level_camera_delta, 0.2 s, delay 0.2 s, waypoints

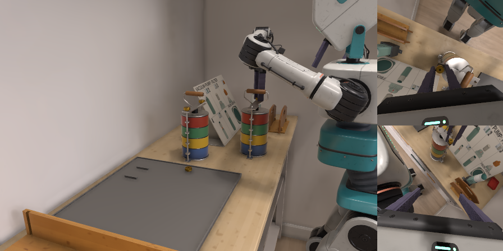R 593 178 1367, -39 92 1, -32 -15 94, 128. L 295 287 1310, 0 100 0, 14 0 -99, 33. Base. Camera 1376, -1 30 95, 100 2 0

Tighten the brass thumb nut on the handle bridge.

R499500500500500500500 L501500501500397500500
